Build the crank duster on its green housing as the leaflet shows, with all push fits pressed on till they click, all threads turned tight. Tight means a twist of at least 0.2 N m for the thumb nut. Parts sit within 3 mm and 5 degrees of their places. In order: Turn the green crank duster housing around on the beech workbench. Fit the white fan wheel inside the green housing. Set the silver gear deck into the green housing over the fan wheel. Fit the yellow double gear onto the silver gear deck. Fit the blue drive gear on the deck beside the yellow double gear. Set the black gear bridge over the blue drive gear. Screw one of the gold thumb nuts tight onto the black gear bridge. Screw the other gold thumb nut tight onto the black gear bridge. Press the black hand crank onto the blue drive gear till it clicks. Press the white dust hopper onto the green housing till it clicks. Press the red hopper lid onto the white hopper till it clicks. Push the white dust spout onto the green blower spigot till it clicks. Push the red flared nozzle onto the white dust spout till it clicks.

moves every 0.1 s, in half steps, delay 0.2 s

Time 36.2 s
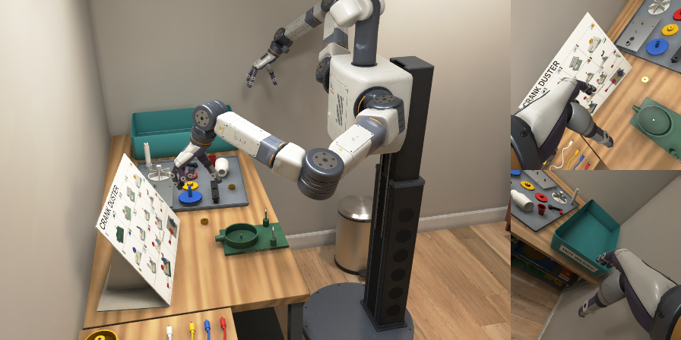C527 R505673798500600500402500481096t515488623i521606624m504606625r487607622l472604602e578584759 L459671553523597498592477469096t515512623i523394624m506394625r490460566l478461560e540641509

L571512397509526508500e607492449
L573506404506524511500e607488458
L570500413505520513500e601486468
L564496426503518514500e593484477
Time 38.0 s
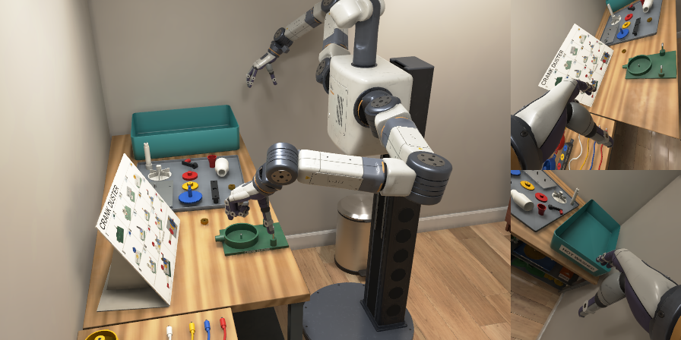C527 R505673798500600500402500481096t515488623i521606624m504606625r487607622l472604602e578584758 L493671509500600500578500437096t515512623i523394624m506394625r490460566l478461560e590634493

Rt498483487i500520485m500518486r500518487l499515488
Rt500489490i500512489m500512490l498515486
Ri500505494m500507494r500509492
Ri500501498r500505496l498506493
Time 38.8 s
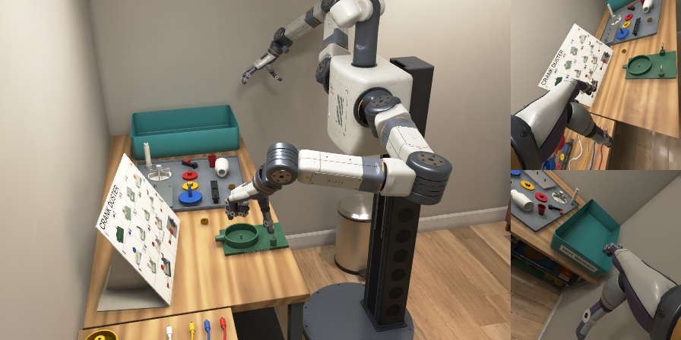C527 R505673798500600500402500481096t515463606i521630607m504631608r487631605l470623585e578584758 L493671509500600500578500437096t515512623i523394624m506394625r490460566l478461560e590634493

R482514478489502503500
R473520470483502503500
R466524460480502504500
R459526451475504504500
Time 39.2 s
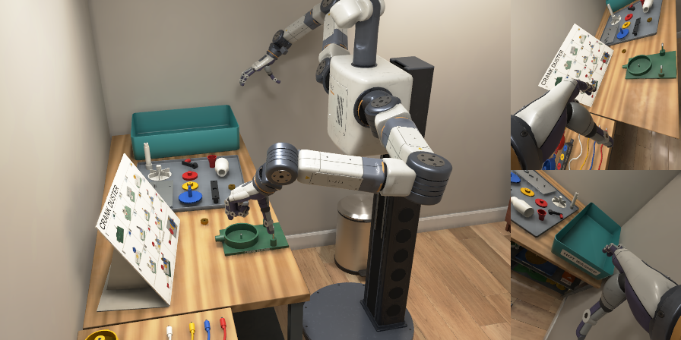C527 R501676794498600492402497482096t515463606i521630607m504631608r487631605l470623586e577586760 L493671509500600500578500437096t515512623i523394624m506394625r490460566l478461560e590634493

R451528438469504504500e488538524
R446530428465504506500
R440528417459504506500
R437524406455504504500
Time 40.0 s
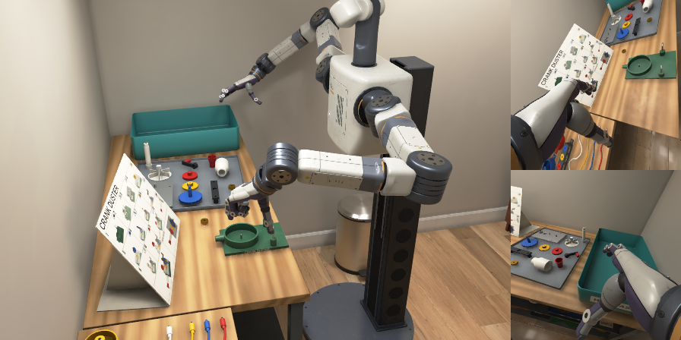C527 R476685757492579439401485493096t515463606i521630607m504631608r487631605l470623586e567606770 L493671509500600500578500437096t515512623i523394624m506394625r490460566l478461560e590634493

R434484359435496494500e447576510
R435470355433494490500e441580505
R439458351433490487500
R445450348436486487500
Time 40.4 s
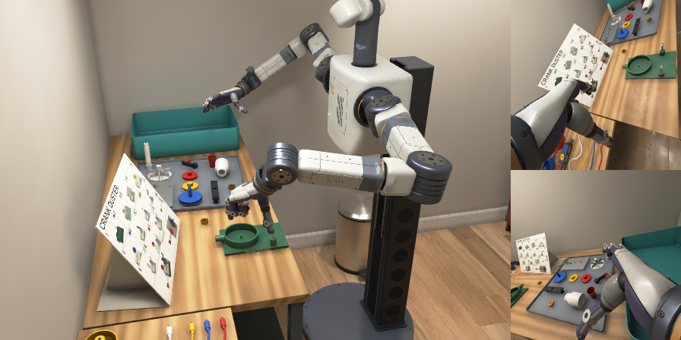C527 R462680726497543410401487497096t515463606i521630607m504631608r487631605l470623586e556623773 L493671509500600500578500437096t515512623i523394624m506394625r490460566l478461560e590634493

R452448346437484485500
R456450347444484484500
R460458346456486486500e419570463
R462474341473488488500e415562454
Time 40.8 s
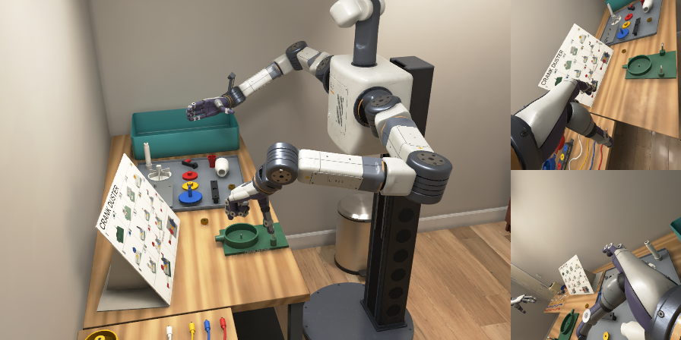C527 R451668693511498401401495489096t515463606i521630607m504631608r487631605l470623586e540640769 L493671509500600500578500437096t515512623i523394624m506394625r490460566l478461560e590634493

R464490330487492491500e413560444
R470510324503496494500e411552434
R472524321517500497500e410538424
R474530323528504496500e412528415
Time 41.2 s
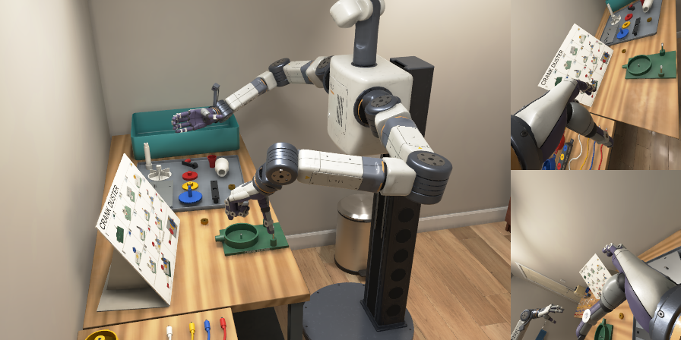C527 R444664657518484403402500482096t515463606i521630607m504631608r487631605l470623586e520653757 L493671509500600500578500437096t515512623i523394624m506394625r490460566l478461560e590634493

R478532330534506493500e418520410
R483530342536508490500
R488526358539508487500
R495522370539508484500e436486405
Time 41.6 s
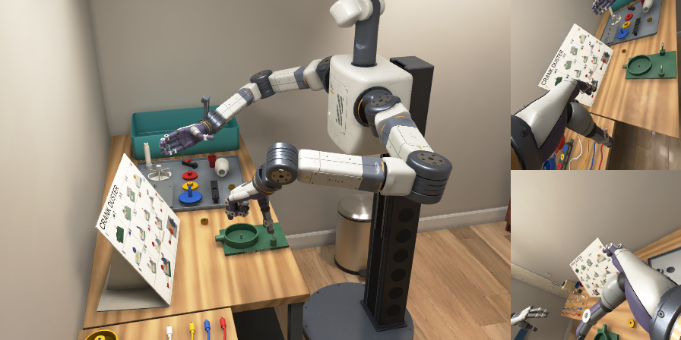C527 R439671621515504401401509485096t515463606i521630607m504631608r487631605l470623586e502657738 L493671509500600500578500437096t515512623i523394624m506394625r490460566l478461560e590634493

R506518380539508484500
R519518389542506484500
R526514401543506486500
R535514412545506487500
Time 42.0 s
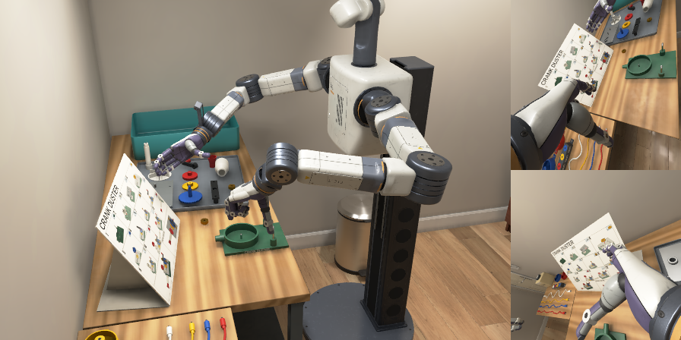C527 R439676594513530406403524495096t515463606i521630607m504631608r487631605l470623586e489652717 L493671509500600500578500437096t515512623i523394624m506394625r490460566l478461560e590634493

R545514425546504488500
R553510437546502491500
R556506448547502497500e488460407
R558504461547502500500
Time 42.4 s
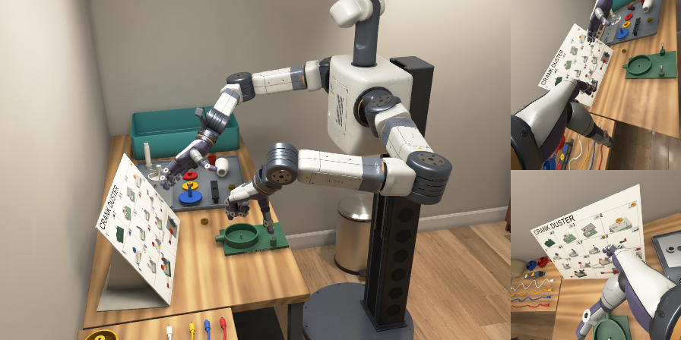C527 R449680578514558420406532507096t515463606i521630607m504631608r487631605l470623586e483643696 L493671509500600500578500437096t515512623i523394624m506394625r490460566l478461560e590634493

R560502471547502500500
R559498481545502501500
R556496489544502503500
R552494497541502506500
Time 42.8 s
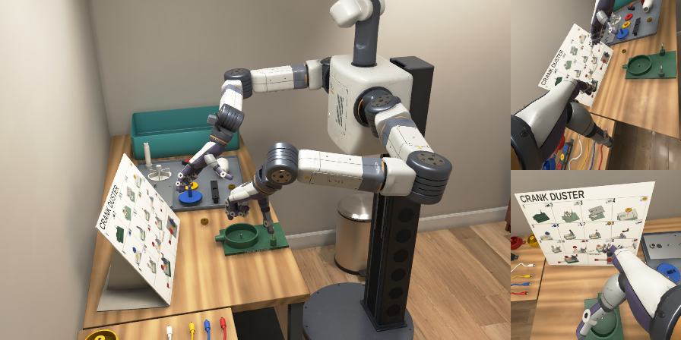C527 R461681572513582444406528519096t515463606i521630607m504631608r487631605l470623586e482634678 L493671509500600500578500437096t515512623i523394624m506394625r490460566l478461560e590634493

R550490502538500506500
R547488505537500507500
R543486507534502507500
R539486509531502507500
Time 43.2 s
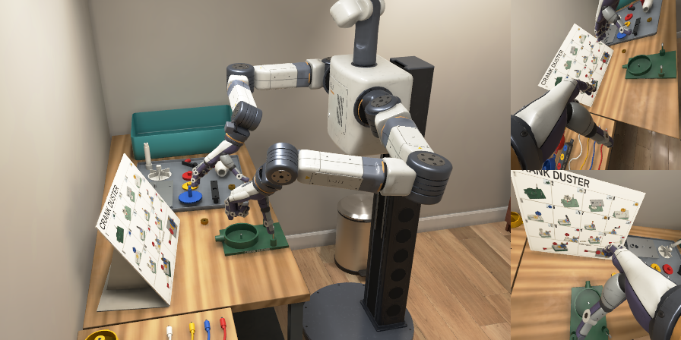C527 R472680573509595470405517526096t515463606i521630607m504631608r487631605l470623586e485626664 L493671509500600500578500437096t515512623i523394624m506394625r490460566l478461560e590634493

R534486507529502507500
R530488509524502506500
R524488509519500506500
R520490508514500505500
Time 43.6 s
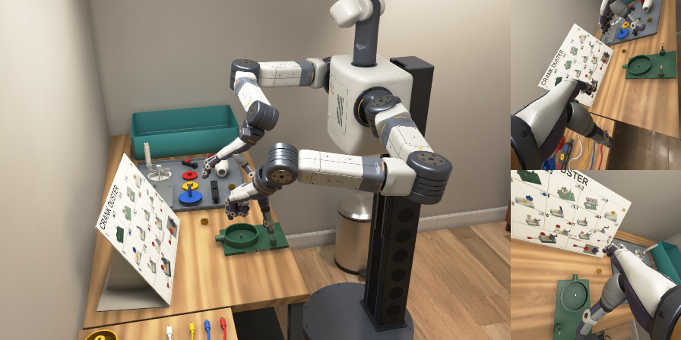C527 R480677576503599490405506531096t515463606i521630607m504631608r487631605l470623586e489621654 L493671509500600500578500437096t515512623i523394624m506394625r490460566l478461560e590634493

R514492505513502504500
R509494503509502503500
R504498501504500501500
R501500501
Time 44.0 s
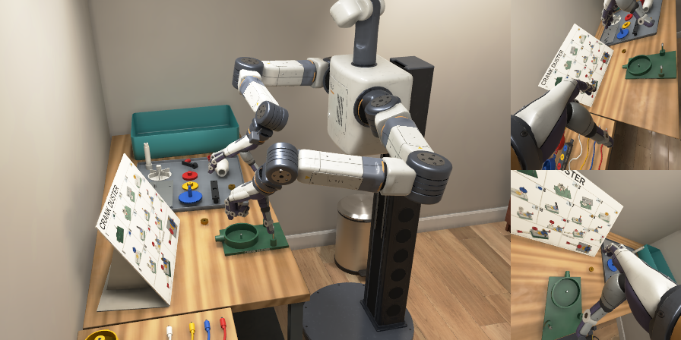C527 R483675577500600499405500532096t515463606i521630607m504631608r487631605l470623586e492619651 L493671509500600500578500437096t515512623i523394624m506394625r490460566l478461560e590634493

hold
hold
hold
R501502499 L500502500
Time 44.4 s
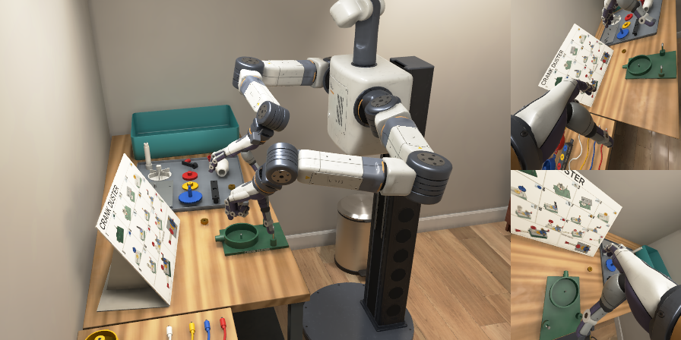C527 R483675577500600500405500531096t515463606i521630607m504631608r487631605l470623586e492619651 L493671509500600500578500437096t515512623i523394624m506394625r490460566l478461560e590634493

R500510500e501508499 L500510500e500510500
R500524500e501522499 L500524500e500524500
R500538500e500538500 L500538500e500540500
R500548500e500546500 L500548500e500546500
R500558500e499554499 L500558500e500548500
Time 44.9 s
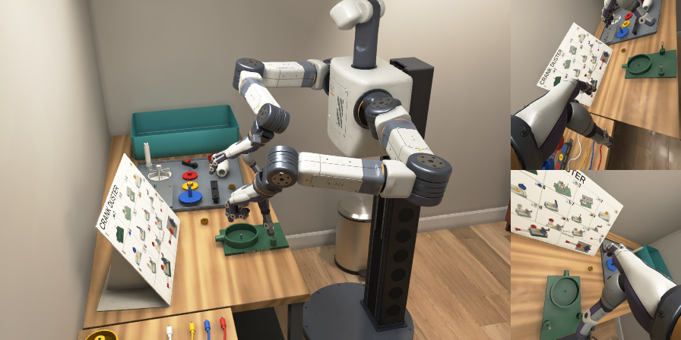C527 R483679577500600500405500531096t515463606i521630607m504631608r487631605l470623586e492623651 L493674509500600500578500437096t515512623i523394624m506394625r490460566l478461560e590639493

R500552500e499548499 L500552500e500544500
R500542500e501538499 L500540500e500536500
R500538500e501538499 L500538500e500538500
R500542500e500544500 L500542500e500544500
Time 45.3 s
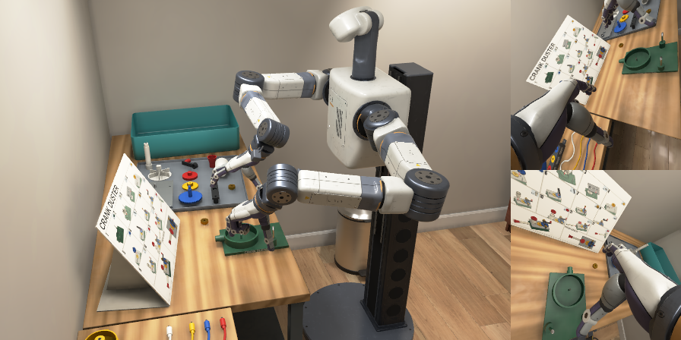C527 R483690577500600500405500531096t515463606i521630607m504631608r487631605l470623586e492633650 L493685509500600500578500437096t515512623i523394624m506394625r490460566l478461560e590648493

R500540500e500542500 L500540500e500542500
R500540500e500540500 L499540499e500542500
R500540500e500542500 L500540500e500542500
R500536500e500538500 L501538501e500540500
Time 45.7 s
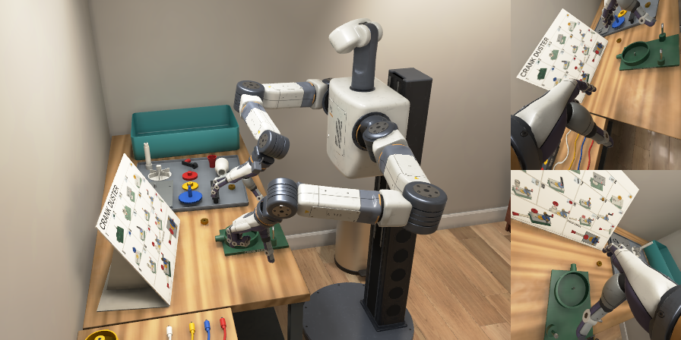C527 R483699577500600500405500531096t515463606i521630607m504631608r487631605l470623586e492642650 L493694509500600500578500437096t515512623i523394624m506394625r490460566l478461560e590657493

R500524500e501530501 L500524500e497536500
R500510500
hold
hold
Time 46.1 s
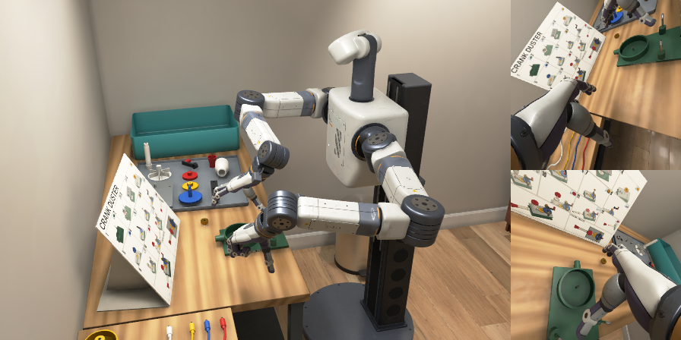C527 R483705577500600500405500531096t515463606i521630607m504631608r487631605l470623586e492649651 L493701509500600500578500437096t515512623i523394624m506394625r490460566l478461560e590664493

hold
hold
R500518500t500505505i500493506m500493506r500492506l502495506
R500534500t500512510i500488510m500488510r500488510
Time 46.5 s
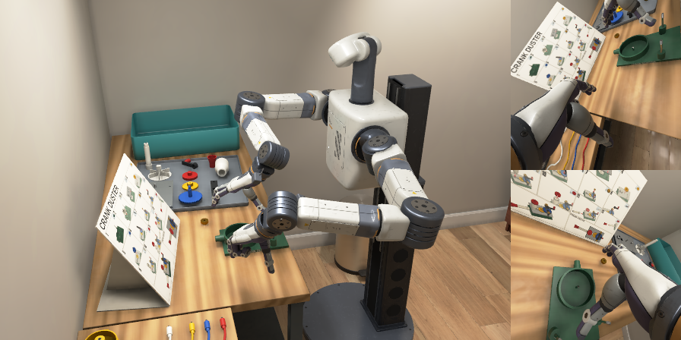C527 R483705577500600500405500531096t515463606i521630607m504631608r487631605l470623586e492648651 L493700509500600500578500437096t515512623i523394624m506394625r490460566l478461560e590664493

R500552500500498500500i500496503m500498501r500495504l501498502
R500562500t500499500i500497503m500496503r500497502l501497503e494558500
R500564500500498500500t500499499i500497503m500496503r500497502e494568500
R500560500t500499499i500495504m500495504l500498502e499570501
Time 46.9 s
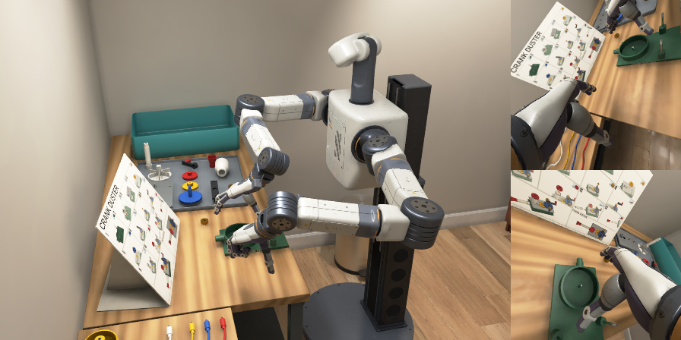C527 R483713577500600500405500531096t515474615i521622613m504624614r487622612l472618591e491656650 L493700509500600500578500437096t515512623i523394624m506394625r490460566l478461560e590664493

R500548500t500503501m500497502
R500538500t500503502
R500520500t500505503i500496501m500498501
Rt500518507i500489504m500493502
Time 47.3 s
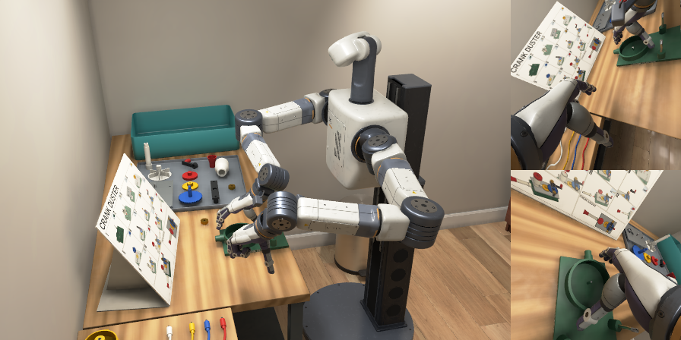C527 R483725577500600500405500530096t515473614i521618617m504619618r487619614l472616594e491666650 L493701509500600500578500437096t515512623i523394624m506394625r490460566l478461560e590663493

R500500500t500501500i500501499m500500501
Rt500498500i500500501m500497503r500495503l500495504
Rt500493498i500502501m500498503
Rt500496498m500495503r500495503l500495504
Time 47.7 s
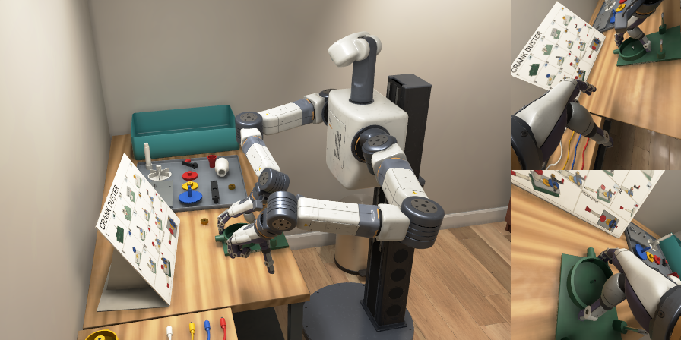C527 R483726577500600500405500530096t515481618i521613618m504616619r487619614l472616594e491667650 L493700509500600500578500437096t515512623i523394624m506394625r490460566l478461560e590663493

Ri500495503m500494503r500496503l500495503
Ri500493504m500494503r500496503l500495503
Rm500495503r500496503l500495503
Ri500493503m500495502r500495502l500496503
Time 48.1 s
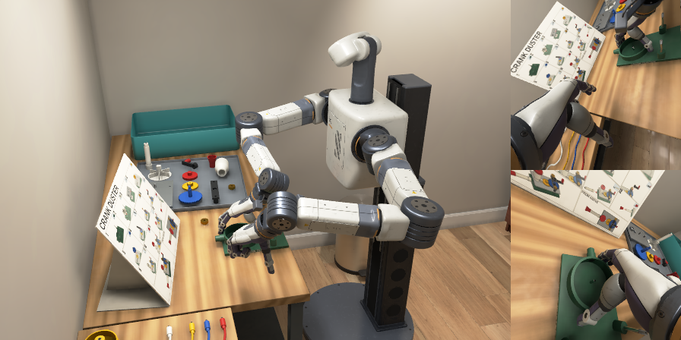C527 R483726577500600500405500530096t515476616i521611621m504610623r488612619l472608599e491667650 L493700509500600500578500437096t515512623i523394624m506394625r490460566l478461560e590663493

Ri500498501m500495501r500494502
Rm500495500r500494501
Rm500496500r500494500l500499501
Rt500506503i500493503m500499500r500496500l500497502
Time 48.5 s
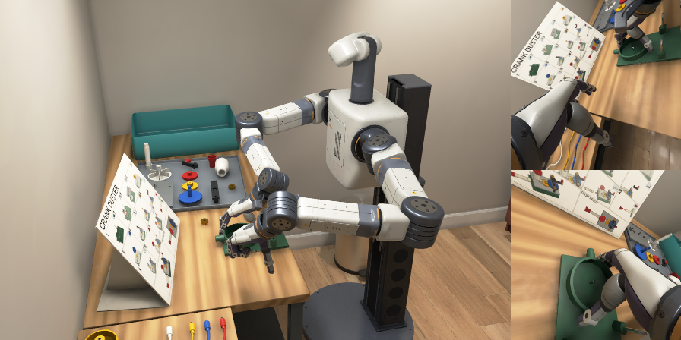C527 R483726577500600500405500530096t515476616i521610623m504605625r488606621l472604603e491667650 L493700509500600500578500437096t515512623i523394624m506394625r490460566l478461560e590663493

Rt500507503i500492503
Rt500507503i500492503m500498501
Rt500502501i500494502m500499500
hold
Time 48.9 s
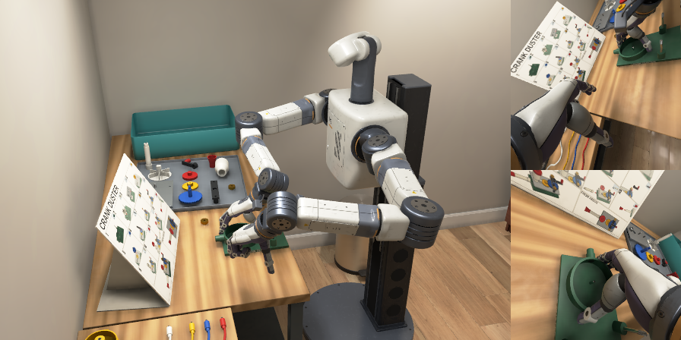C527 R482726577500600500405500530096t515481618i521608623m504604625r488601622l472601604e491667650 L493700509500600500578500437096t515512623i523394624m506394625r490460566l478461560e590663493

hold
hold
Rt500503501
hold
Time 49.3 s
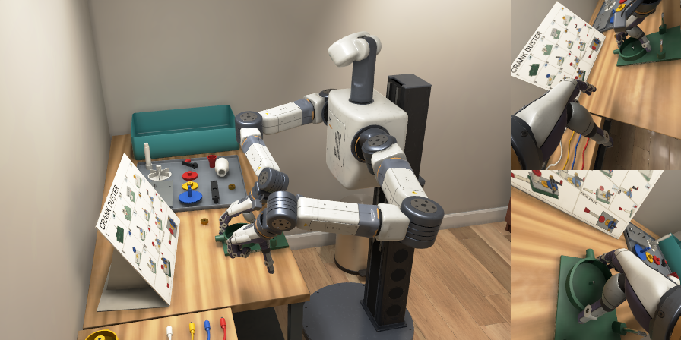C527 R482726578499600500405499530096t515479618i521608623m504604625r488601622l472600605e491667651 L493700510500600500578500437096t515512623i523394624m506394625r490460566l478461560e590663493

R506504497501498499500
R503504494501494499500t501504502i500496502
R501504490501488499500e500514503
R498504487499484499500e499518504
R497504486500482500500m500498500e499512504
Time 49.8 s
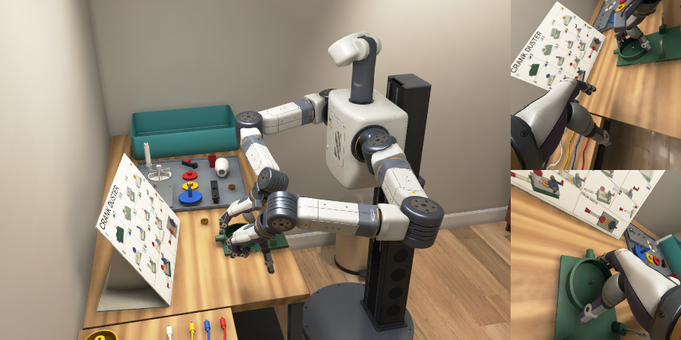C527 R482726577500600500404500528096t515479618i521607624m504604625r488601622l472600605e491667651 L493700510500600500578500437096t515512623i523394624m506394625r490460566l478461560e590663493

R495502485500480500500m500498501e497504506
R492500482499480499500e497504506
R492500479499478499500t499504502i506497502e497504506
R491502478500478500500t500503501i506496502m501500500e499506504
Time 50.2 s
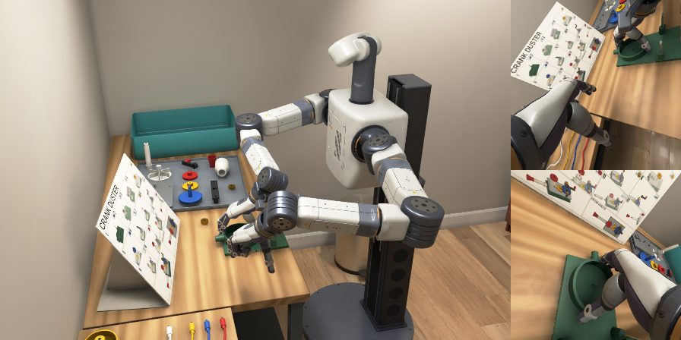C527 R482726575500600501401500516096t516479618i515606623m503603625r488601622l472600605e490669652 L493700510500600500578500437096t515512623i523394624m506394625r490460566l478461560e590664493

R491502478500476500500e499510504
R492502476499476499500e497510509
R492502476499474499500e497510509
R493502475497474500500e497504506
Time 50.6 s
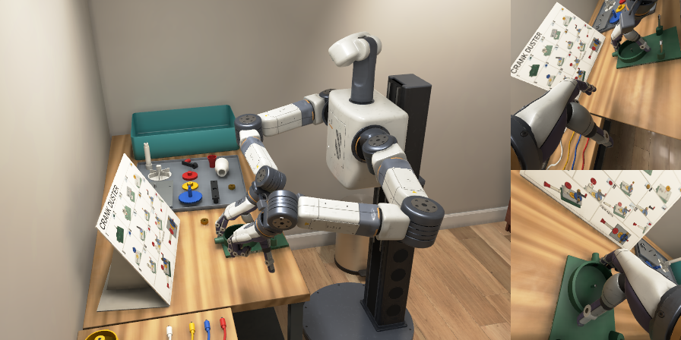C527 R480726573500600502400500504096t516476616i513603624m503602626r488601622l472600605e490671653 L493700510500600500578500437096t515512623i523394624m506394625r490460566l478461560e590664493

R493502475497474500500e496504510
R492502476499474499500e497510509
R494504478500474500500e499514507
R494504478500474500500e499512507
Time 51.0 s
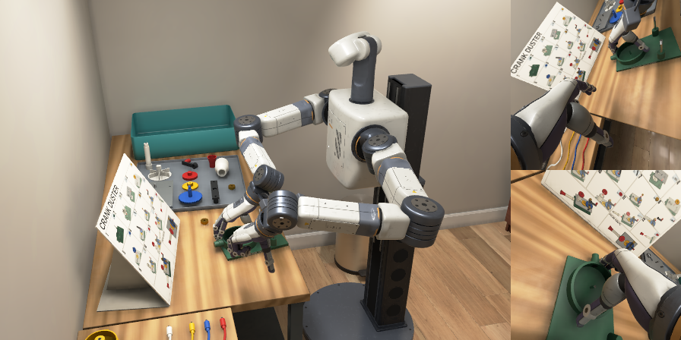C527 R479725570500600501400500491096t518475615i513602625m503602626r488601622l472600605e490672654 L493700510500600500578500437096t515512623i523394624m506394625r490460566l478461560e590664493

R494504478499472499500
R494504478497472500500
R495504476497472500500
R495504476500472500500
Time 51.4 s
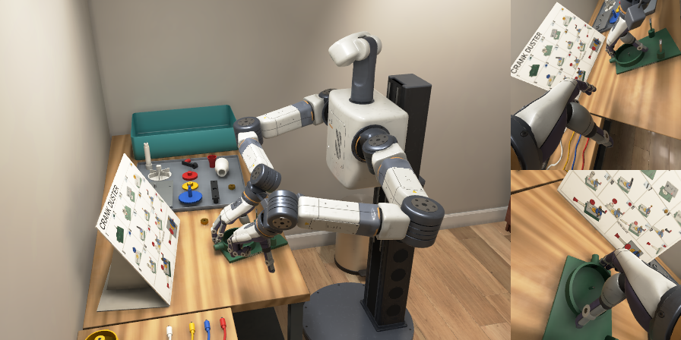C527 R478725568501600501403501477096t519474614i513601625m503602626r488601622l472600605e489674656 L493700510500600500578500437096t515512623i523394624m506394625r490460566l478461560e590664493

R495504476500472500500
R494504478497472500500
R495506479497472500500
R495506479499472501500
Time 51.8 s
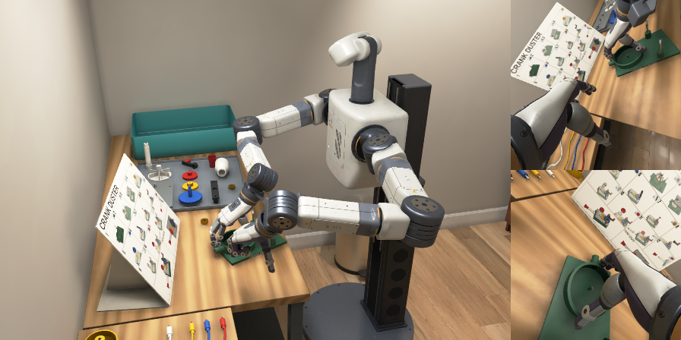C527 R477725566500600502407501464096t520472613i513600625m502602626r488601622l472600605e489673657 L493700510500600500578500437096t515512623i523394624m506394625r490460566l478461560e590664493

R496506477499472501500
R496506477497472500500
R496506477497472500500
R499508480499472501500
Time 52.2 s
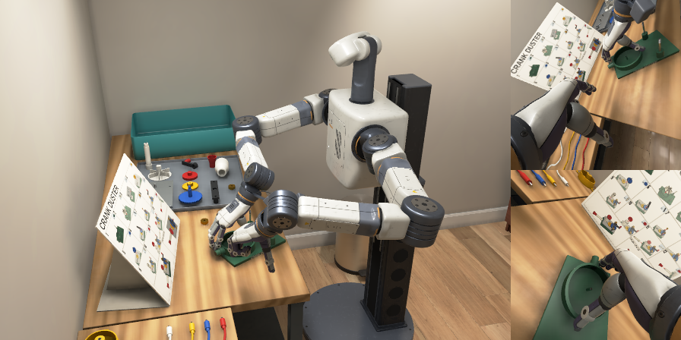C527 R476725564500600502412501452096t519471612i513599626m502602626r488601622l472600605e488673658 L493700510500600500578500437096t515512623i523394624m506394625r490460566l478461560e590664493

R503508479499472501500
R503510479497472500500t498511506i507503500m501499500
R505510477497472500500t498512506i507503500
R506510479497474500500t499510505m501498500
